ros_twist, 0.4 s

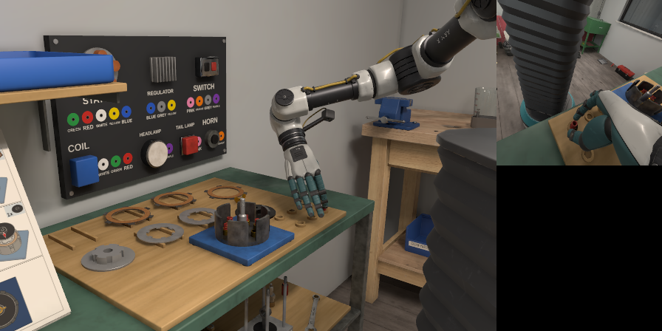R 220 -449 39, -34 6 -94, 13 99 2, 56, tips 19 31 125, 21 64 126, 4 139 114, -16 134 108, -35 118 91. Base. Camera 505 516 405, -11 -96 -27, -99 12 1

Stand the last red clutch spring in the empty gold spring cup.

twist: {linear: {x: -0.001, y: 0.001, z: -0.002}, angular: {x: 0.00, y: 0.00, z: 0.00}}
gripper: {position: 0.050}
thumb: {thumb_x: 0.000, thumb_y: 0.010, thumb_z: 0.000}
index: {index_x: 0.004, index_y: -0.010, index_z: 0.000}
middle: {middle_x: 0.000, middle_y: 0.000, middle_z: 0.000}
ring: {ring_x: 0.000, ring_y: 0.000, ring_z: 0.000}
little: {little_x: 0.000, little_y: 0.000, little_z: 0.000}
cmd_vel: {linear: {x: 0.000, y: 0.000}, angular: {z: 0.000}}
